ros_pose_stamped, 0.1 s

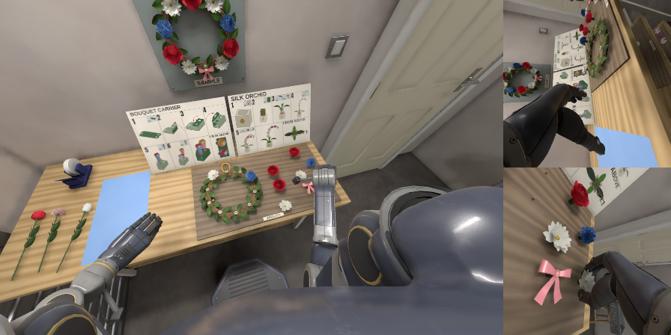R 388 -444 37, -18 -40 -90, 91 -42 0, 25, tips 15 27 124, 24 67 125, 6 66 124, -10 41 61, -22 40 55. L 324 290 135, 64 24 -73, -44 89 -9, 96, tips 15 12 123, 21 -106 124, 4 -106 125, -13 -107 122, -28 -104 102. Base. Head -15 55. Camera 101 -19 709, 55 -15 -82, -26 -97 0
right_pose: {position: {x: 0.3882, y: -0.4441, z: 0.0374}, orientation: {x: 0.821, y: 0.525, z: -0.188, w: 0.122}}
right_gripper: {position: 0.0249}
right_thumb: {thumb_x: 0.0148, thumb_y: 0.0267, thumb_z: 0.1237}
right_index: {index_x: 0.0239, index_y: 0.0671, index_z: 0.1246}
right_middle: {middle_x: 0.0064, middle_y: 0.0662, middle_z: 0.1245}
right_ring: {ring_x: -0.0097, ring_y: 0.0412, ring_z: 0.0609}
right_little: {little_x: -0.0217, little_y: 0.0405, little_z: 0.0553}
left_pose: {position: {x: 0.3241, y: 0.2902, z: 0.1348}, orientation: {x: -0.228, y: 0.901, z: 0.041, w: 0.367}}
left_gripper: {position: 0.0960}
left_thumb: {thumb_x: 0.0151, thumb_y: 0.0120, thumb_z: 0.1231}
left_index: {index_x: 0.0211, index_y: -0.1057, index_z: 0.1242}
left_middle: {middle_x: 0.0040, middle_y: -0.1062, middle_z: 0.1253}
left_ring: {ring_x: -0.0125, ring_y: -0.1069, ring_z: 0.1215}
left_little: {little_x: -0.0281, little_y: -0.1044, little_z: 0.1022}
base: {forward: 0.0000, left: 0.0000, turn_left: 0.000}
head: {pan: -0.263, tilt: 0.960}

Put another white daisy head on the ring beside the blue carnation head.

right_pose: {position: {x: 0.3965, y: -0.4246, z: 0.0578}, orientation: {x: 0.819, y: 0.529, z: -0.188, w: 0.123}}
right_gripper: {position: 0.0214}
right_thumb: {thumb_x: 0.0149, thumb_y: 0.0292, thumb_z: 0.1232}
right_index: {index_x: 0.0237, index_y: 0.0657, index_z: 0.1243}
right_middle: {middle_x: 0.0064, middle_y: 0.0655, middle_z: 0.1242}
right_ring: {ring_x: -0.0098, ring_y: 0.0417, ring_z: 0.0614}
right_little: {little_x: -0.0215, little_y: 0.0405, little_z: 0.0553}
base: {forward: 0.0001, left: 0.0001, turn_left: 0.000}
